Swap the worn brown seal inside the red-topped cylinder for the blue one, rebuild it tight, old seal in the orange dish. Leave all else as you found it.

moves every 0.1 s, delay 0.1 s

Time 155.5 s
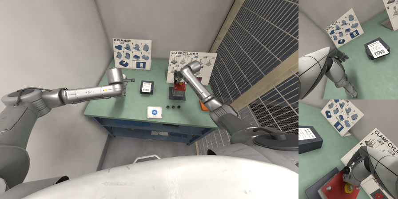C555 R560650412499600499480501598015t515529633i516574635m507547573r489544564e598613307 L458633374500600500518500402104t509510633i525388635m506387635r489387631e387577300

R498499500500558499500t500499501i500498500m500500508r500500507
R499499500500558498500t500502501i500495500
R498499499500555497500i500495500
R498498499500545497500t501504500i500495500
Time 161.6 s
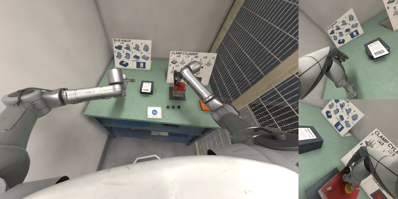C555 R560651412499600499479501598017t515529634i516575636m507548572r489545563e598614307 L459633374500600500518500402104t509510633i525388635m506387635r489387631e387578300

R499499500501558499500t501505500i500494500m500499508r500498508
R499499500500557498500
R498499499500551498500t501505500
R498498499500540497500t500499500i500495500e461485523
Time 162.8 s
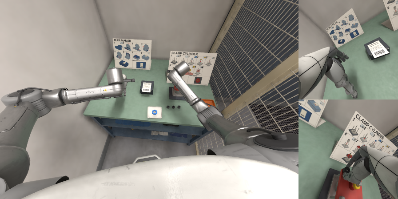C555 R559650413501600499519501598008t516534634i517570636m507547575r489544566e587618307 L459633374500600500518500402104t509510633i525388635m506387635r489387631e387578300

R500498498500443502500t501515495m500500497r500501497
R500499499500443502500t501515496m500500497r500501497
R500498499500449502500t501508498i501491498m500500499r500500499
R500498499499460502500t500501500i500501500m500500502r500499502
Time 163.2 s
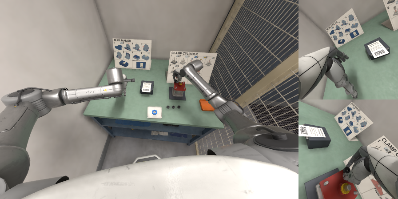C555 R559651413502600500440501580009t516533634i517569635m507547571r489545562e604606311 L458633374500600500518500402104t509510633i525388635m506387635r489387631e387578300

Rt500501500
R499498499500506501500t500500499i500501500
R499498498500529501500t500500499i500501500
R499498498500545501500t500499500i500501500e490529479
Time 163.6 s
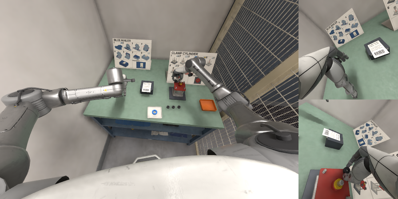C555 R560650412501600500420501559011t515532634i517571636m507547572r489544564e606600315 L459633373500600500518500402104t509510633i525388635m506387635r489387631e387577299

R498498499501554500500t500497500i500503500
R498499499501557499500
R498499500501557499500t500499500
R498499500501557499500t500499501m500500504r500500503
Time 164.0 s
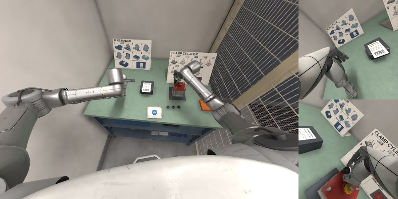C555 R560650413499600499480501598015t515529633i517574636m507547573r489544564e599613307 L458633374500600500518500402104t509510633i525388635m506387635r489387631e387578300

R498498500501558499500t500501501i499496500m500500508r500500507
R499498499500558498500t500504501i499495500
R499498499500551498500t501505500i500494500
R498498499500540498500t500502499i500497499e460486523
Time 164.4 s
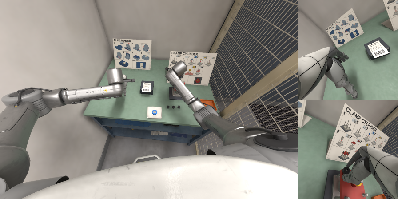C555 R560650413498600500559501581013t515530635i516572636m507547580r489544570e577619310 L459634374500600500518500402104t509510633i525388635m506387635r489387631e388578300

Rt501508498i502491498m500500498r500500499
R500499499500495498500t501514496i502485496m500500496r500500497
R501499498500472499500t502517495i503481494r500500497
R501499498499455499500t501511497i502488496m500500497r500500497
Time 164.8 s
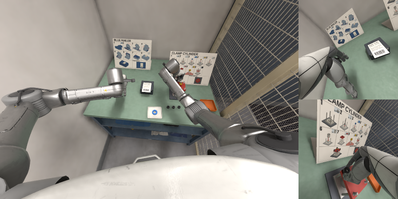C555 R560650412500600500580500560010t516533634i517570636m507547578r489544570e569617313 L459634373500600500518500402104t509510633i525388635m506387635r489387631e388578299

R500499498500446500500t501512497i502486496m500500497r500500497e551502484
R500499498500443501500t501514496i502484495m500500497r500500497
R500499498500442501500t501516495i502482494m500500497r500500497
R500499498500442501500t501516495m500500497r500501497
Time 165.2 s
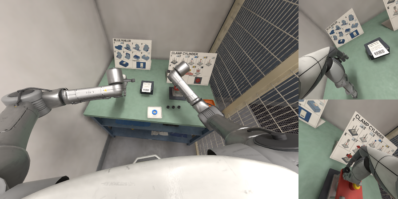C555 R560650413501600499520500598009t516533634i516570635m507547574r489544565e588618308 L459633374500600500518500402104t509510633i525388635m506387635r489387631e387578300

R500499498500442502500t501515495m500500497r500501497
R500499499499443502500t501515496m500500497
R500498499499450502500t500508498i501491498m500500499
R500498499499460502500t500501500i500501500m500500502r500499502
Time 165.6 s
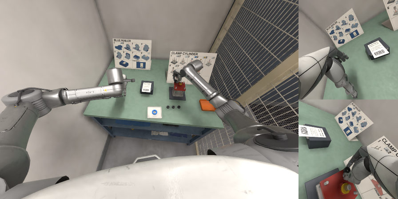C555 R559651413502600500440501580009t516533634i516569635m507547570r489545562e605605311 L458633374500600500518500402104t509510633i525388635m506387635r489387631e387578300

R499498499500475502500t500500499
R499498499500489501500t500499500i500501500r500500501
Ri500501500
Ri500501500
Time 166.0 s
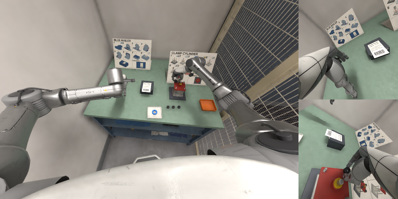C555 R560650412501600500414500550012t515531634i516571635m507547572r489544563e606597317 L459633373500600500518500402104t509510633i525388635m506387635r489387631e387578300

R500498499500500501500t500498500i500503500
Ri500502500
hold
R499499499500506500500t500498500m500500502r500499504
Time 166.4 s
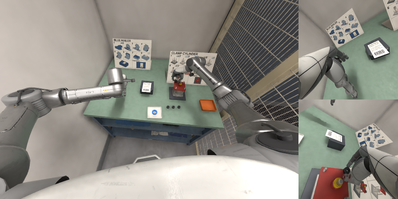C555 R560650412500600500413500550015t515530634i516574635m507547572r489544563e606597318 L459633374500600500518500402104t509510633i525388635m506387635r489387631e387578300

R499499499500517499500m499501504r500499506
R499499498500532499500m499501504r500499506
R499499498500546500500t500499500m499501503e492530479
R498498498501554500500m500500502r500500502
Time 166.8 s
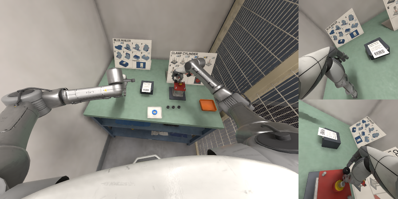C555 R560650412501600499428501569017t515528634i516574635m507548576r489543569e607601314 L459633373500600500518500402104t509510633i525388635m506387635r489387631e387578299

R498499498501556500500m500500502
R498499499501557499500m500500502
R498499500501558498500m500500502
R498499500501558498500t501503500i500496500m500499502
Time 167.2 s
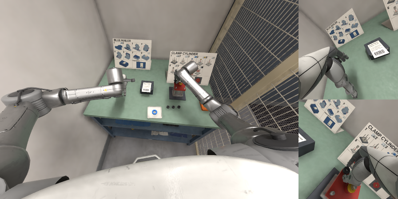C555 R560650413498600499500501600017t515528634i516574636m507548578r489543571e596615307 L459633374500600500518500402104t509510633i525388635m506387635r489387631e387577300

R499499499500557498500t501504500i500495500
R499499498500551498500i500495500
R498499498500540498500t500503501i500495500
Rt500501500i500496499
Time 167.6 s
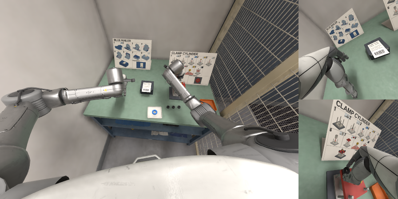C555 R560650413498600500572502569012t515530634i516571636m507547580r489543571e573617313 L459633374500600500518500402104t509510633i525388635m506387635r489387631e388577300

R500498498499494498500t500507498i501490497m500500498r500501499
R500499498499471499500t501513496i502484495m500500496r500500497e527504490
R500499498500455499500t501515495i503482494r500500497
R500498498500446500500t501515495i503482494m500500497r500500497
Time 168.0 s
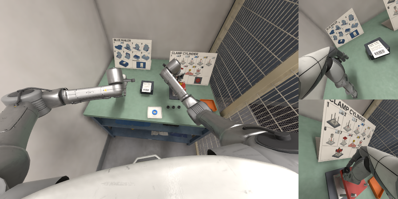C555 R560650412500600499571501570009t516533634i516569636m507547578r489544570e573617312 L459633373500600500518500402104t509510633i525388635m506387635r489387631e388577299

R500498498500443501500t501515495m500500497r500500497
R500499498500443501500t501515496m500500497r500500497e553483494
R499498498500442501500t501514496m500500497r500500497
R499498498500442502500t501515496m500500497r500501497
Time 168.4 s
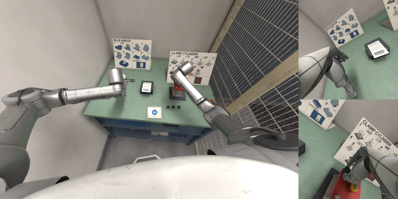C555 R560650413502600499499501600009t516533634i516569635m507547574r489544565e594615307 L459633374500600500518500402104t509510633i525388635m506387635r489387631e387578300

R500499498499443502500t501515496m500500497r500501497
R500498498499449502500t500508498i501491498m500500499r500500499
R500498498500460502500t500500499i500500501m500500502r500499502
R500498498500481502500t500499500i500501500
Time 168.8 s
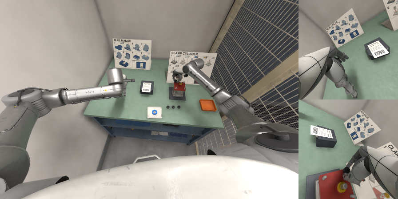C555 R559650413502600500427502568009t516533634i516569635m507547570r489544562e607600314 L458633374500600500518500402104t509510633i525388635m506387635r489387631e387578300

R499498499500506502500
R499498498499528501500i500500499e498518487
R499499498500545500500t500499500i500501500
R499499498501554500500t500498500i500503500
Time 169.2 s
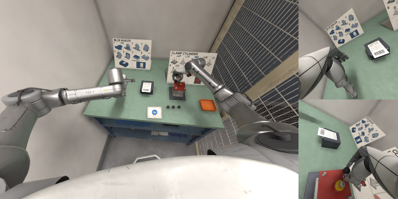C555 R560650412500600499428501569012t515531634i516571635m507547573r489543564e608600314 L459633373500600500518500402104t509510633i525388635m506387635r489387631e387578299

R498498499501557500500
R498499500501557499500
R498499500501557498500m500500501r500500501
R499499500500558498500t500503501i500496500m500500507r500500507
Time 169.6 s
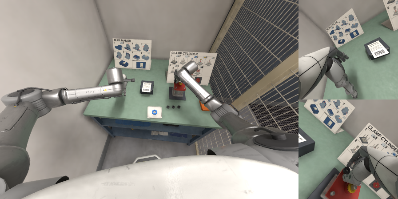C555 R560650413498600499500501600015t515529634i516574636m507547573r489543564e597614308 L459633374500600500518500402104t509510633i525388635m506387635r489387631e387577300

R499499499500558498500t501504501i500495500
R498498499500551498500t501504500i500495500
R498498499500540498500i500498499
R499498499500520498500t501508498i501492498m500500499r500500499
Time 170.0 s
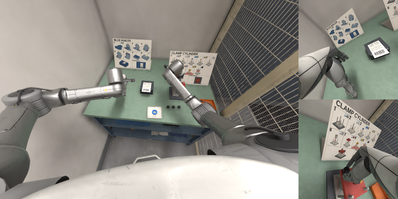C555 R560650413498600500572501569011t515532635i516571636m507547579r489543571e575617313 L459633374500600500518500402104t509510633i525388635m506387635r489387631e388577300

R500498498500494498500t501514496i502486496m500500496r500500497
R501499498500471499500t501516495i502483495r500500497e527504490
R501499498500455499500t501517495i502482495m500500497r500500497
R501499498500446500500t501516495i503482494m500500497r500500497
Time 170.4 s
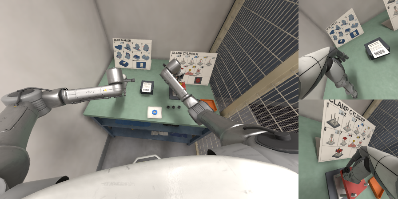C555 R560650412500600500571500570009t516534634i516570635m507547576r489543569e575617313 L459633373500600500518500402104t509510633i525388635m506387635r489387631e388577299

R500499498500443501500t501516495m500500497r500500497e554491488
R500499499500442501500t501516495m500500497r500500497
R500499499500442501500t501516495m500500497r500501497
R500499498500443501500t501516495m500500497r500501497
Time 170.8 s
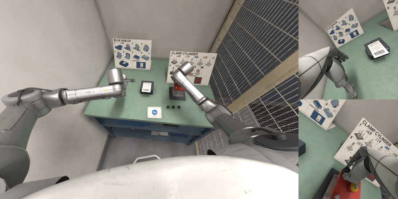C555 R559650413501600500499500600009t516534634i516569635m507547573r489544565e596614308 L459633374500600500517500402104t509510633i525388635m506387635r489387631e387578300

R500499498499443502500t501516495i503483495m500500497
R500499499499449502500t500508498i501491498m500500499
R500498499500460502500t500499500i500499500m500500502r500499502
R499498499500481502500i500501500m500500502
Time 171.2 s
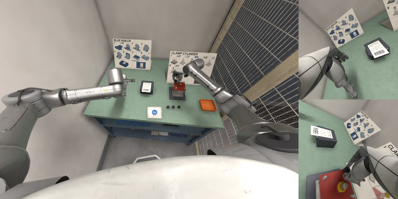C555 R560650413502600500427501568009t516533634i516570635m507547569r489544562e609599315 L458633374500600500518500402104t509510633i525388635m506387635r489387631e387578300

R499499499499506501500r500500501
R499498499500528500500t500499500i500501500e499517487
R499498498500545500500
R498498498501554500500t500497500i500503500
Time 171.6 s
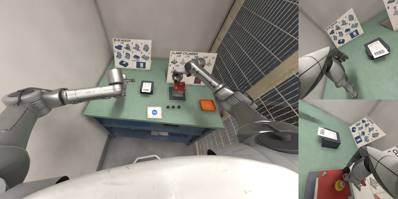C555 R560650412501600499428501570012t515531634i516572635m508547571r489544563e609599314 L459633373500600500518500402104t509510633i525388635m506387635r489387631e387578299

R498498499501557500500
R498499500501557500500
R498499500501557499500t500499500m500500503r500500502
R499499499501557498500t501504500i500496500m499500509r500499508
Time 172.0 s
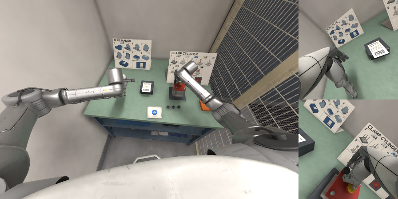C555 R560650413498600499501501600016t515528634i516574635m508547571r489544563e599612308 L459633374500600500518500402104t509510633i525388635m506387635r489387631e387578300

R499498499500558498500t501505500i500495500
R498499499500552498500i500495500
R498499499500540497500t500501500i500498500
Rt500506498i501493498m500500499r500501499
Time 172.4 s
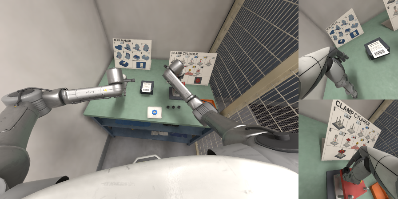C555 R560650413498600500573501569012t515531634i516571636m507547580r489543571e576616313 L459633374500600500518500402104t509510633i525388635m506387635r489387631e388578300

R500498499499494498500t501513496i502486496m500500496r500500497
R500498498499471499500t501516495i502483494r500500497
R500498498500455500500t501515496m500500497r500500497e545504484
R500498498500446501500t501515496i503483495m500500497r500500497
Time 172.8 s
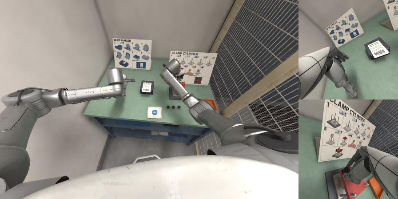C555 R560650412500600499571500570009t516533634i516570635m507548577r489543569e576616313 L459633373500600500518500402104t509510633i525388635m506387635r489387631e388578299

R500498498500443501500t501515496m500500497r500500497
R500498498500442501500t501515496m500500497r500500497
R499498499500442501500t501515496m500500497r500501497
R499499499500443502500t501515495m500500497r500501497
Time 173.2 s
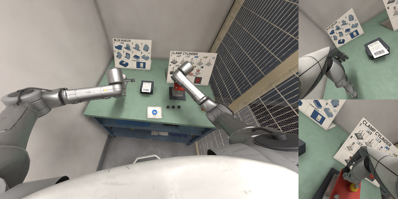C555 R560650413502600499498501600009t516534634i517570635m507548573r489543565e597613308 L459633374500600500518500402104t509510633i525388635m506387635r489387631e387577300

R500499498499443502500t501515495m500500497
R500499498499450502500t500508498i501491498m500500499
R499498499500461502500t500500501i500499500m500500502r500499502
R499498499500475502500t500499500i500501500
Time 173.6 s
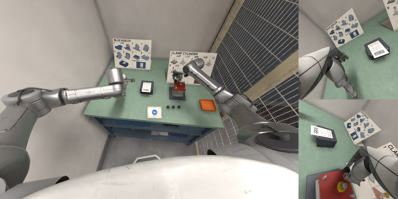C555 R560650413502600500427502568009t516533634i517570635m507548570r489544562e609598315 L458633374500600500518500402104t509510633i525388635m506387635r489387631e387578300

R499498498499488502500r500500501
Rt500500499i500501500
Ri500501500
Rt499497500i500503500
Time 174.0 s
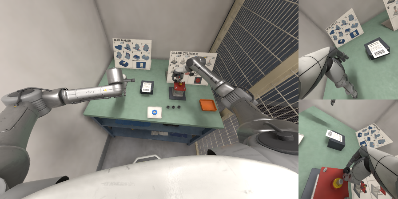C555 R560650412500600500413500550012t515531634i516572636m507548572r489544564e608594318 L459633373500600500518500402104t509510633i525388635m506387635r489387631e387577300

hold
R499499499500506500500i500501500m500500501r500500501
R499499499500517499500m500499503r500499504
R500499498500531499500t500499500m500499506r500499506
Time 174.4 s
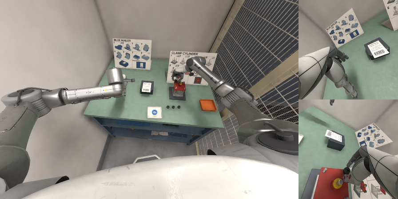C555 R559650412500600499415500552016t515529634i517574636m507548572r489544564e609595318 L459633373500600500518500402104t509510633i525388635m506387635r489387631e387577300

R499499498501545500500m500500506r500500505
R498499498501553500500r500500503
R498498499501556500500t500499500m500500502e467537488
R498498500502556499500r500500501
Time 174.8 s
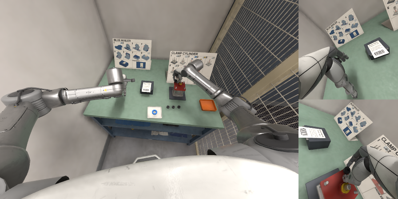C555 R560650412500600498459501591017t515528634i517574636m507547579r489543570e608604310 L458633374500600500518500402104t509510633i525388635m506387635r489387631e387577300

R498499500501557498500
R499499500501557498500t501503500i500496500m500500501
R499499499500556498500t501504500i500494500
R499499498500550498500t501504500i500494500e449496522
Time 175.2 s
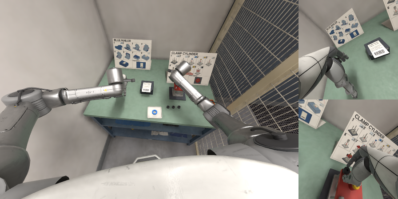C555 R560650413498600499539501592016t515528634i517573636m507546580r489543571e589616310 L459633374500600500518500402104t509510633i525388635m506387635r489387631e387578300

R498498499500539498500t501504500
Ri500499499
R499498498500495498500i500494498
R500499497500472499500t500508498i501487497m500500497r500500498
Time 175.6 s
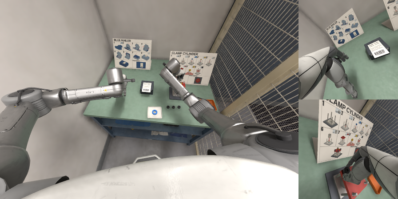C555 R560650412499600500580501560011t515532634i516571636m507547580r489543571e575615315 L459634373500600500518500402104t509510633i525388635m506387635r489387631e388578299

R501499498500455500500t501514496i503480495r500500497
R500498498500447500500t501515495i504479493m500500496r500500497e551496484
R500499498500444500500t501514495i503480493m500500497r500500497
R500499498500444501500t501514495m500500497r500500497
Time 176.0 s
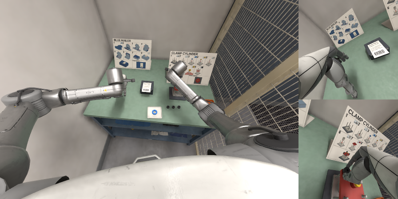C555 R559650413501600499528500596008t516533634i517569636m507547576r489543568e594614309 L459633373500600500518500402104t509510633i525388635m506387635r489387631e387578300

R499498497500443502500t501515496i503481494m500500497r500500497
R499498497500443502500t501515496i503482494m500500497r500501497
R500499498499444502500t501515496m500500497r500501497
R500499498499451502500t500508498i501491498m500500499r500500499
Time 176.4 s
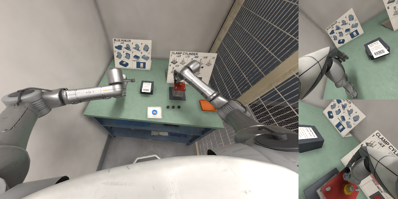C555 R559650413502600500457501590009t516533634i516568636m507547573r489544564e607605310 L459634374500600500518500402104t509510633i525388635m506387635r489387631e387578300

R500498498500461502500t500500499i500500501m500500502r500499502
R500498498500481501500t500499500i500501500
R500498499499506501500
R500499498499528500500t500499500i500500499
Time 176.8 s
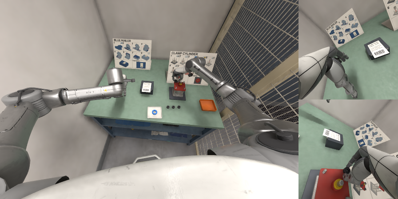C555 R560650412501600500416500555011t515531633i516570637m507547573r490543565e610594317 L459634374500600500518500402104t509510633i525388635m506387635r489387631e387578300

R499498498500544500500i500501500e496527481
R498498498501553500500t500497500i500503500
R498498499502556500500t500498500i500502499
R498499500502556499500t500499500
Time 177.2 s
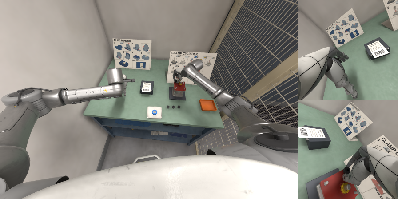C555 R560650412500600498459501591014t515530634i516573636m507547574r489543565e609603311 L459633374500600500518500402104t509510633i525388635m506387635r489387631e387578300

R498499500501556499500i500501500m500500501r500500501
R498499500500557499500t500502501i500496500m499500506r500500506
R499499500500557498500t500503501
R499498499500551497500t500504501i500494500e446497523
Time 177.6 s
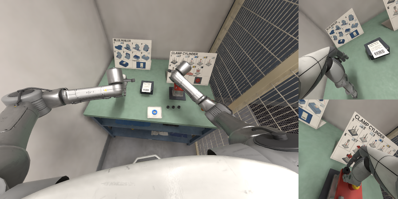C555 R560650413498600499538501592015t515529634i516574636m507547576r490543567e591615310 L459633374500600500518500402104t509510633i525388635m506387635r489387631e387578300

R498498498500539498500t500502500i500497500
R499498498500519498500t501506498i501494498
R499499498500494498500t501513496i502487496m500500497r500500497
R500499499500472499500t501516495i502482494
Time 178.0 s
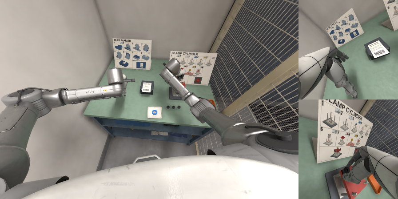C555 R560650412499600500581501559011t515532634i516571636m507547580r489543571e575614316 L459634373500600500518500402104t509510633i525388635m506387635r489387631e388578299

R500498498500456500500t501515495m500500496r500500497
R500498498500447500500t501515496m500500497r500500497e552494485
R500498498500444500500t501515496m500500497r500500497
R500498498500444501500t501515496i503482495m500500497r500500497
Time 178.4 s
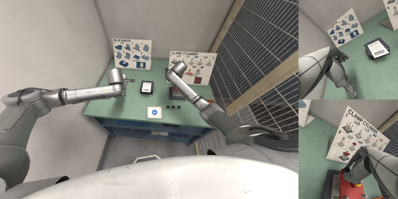C555 R559650413501600500537500593009t516534634i516570635m507547575r489543567e590614310 L459633373500600500518500402104t509510633i525388635m506387635r489387631e387578300

R500498498499443502500t501515496m500500497r500501497
R500498499499443502500t501515495m500500497r500501497
R500498499500444502500t501514495i503482494m500500497
R500498499500450502500t501515495m500500497r500501498
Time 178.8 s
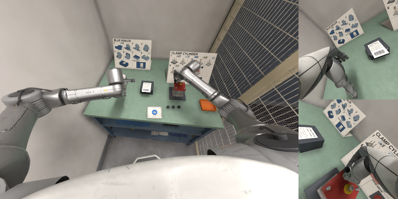C555 R559650413502600499457502590009t516534634i516570635m507547572r489544563e609603311 L459633374500600500518500402104t509510633i525388635m506387635r489387631e387578300

R500497499500461502500t501516495m500501498
R499497499500475502500t501516495m500501498r499501499
R499497499t501516495i503484495m500501499r499502499
R499497499499497501500t501516495
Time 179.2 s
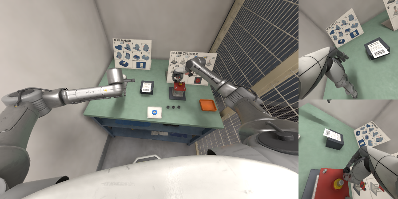C555 R560650412501600500415500552009t516533634i517569635m507548568r489545561e611592318 L459634374500600500518500402104t509510633i525388635m506387635r489387631e387578300

Rt501514496i502487496
R499498499500500500500t500508498i500492498
Rt500506498i500493498e492507501
R499498499t500506499r500499501e484518499
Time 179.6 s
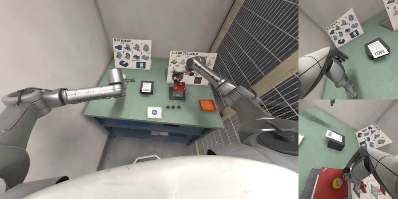C555 R560650413500600500413500550010t516532634i517569635m507548568r488547560e609592319 L459633373500600500518500402104t509510633i525388635m506387635r489387631e387578300

Rt500507498m500500501e477524498
Rt500509498e473525498
Rt500511498i501491498e470523499
Rt501512497i502489497e468521501
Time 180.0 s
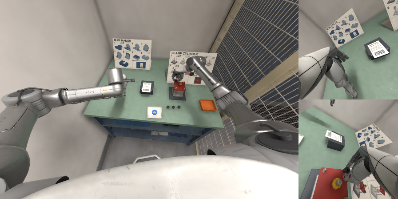C555 R559649413499600500413500550011t515532634i517569635m507548568r488546561e603600317 L459633374500600500518500402104t509510633i525388635m506387635r489387631e387578300

R499499499t501513496i502487496m500500499r500501499e466518502
R499499499t501514496i502485495e471512503
Rt501516495i502483494e483504503
Rt501516495i502484495
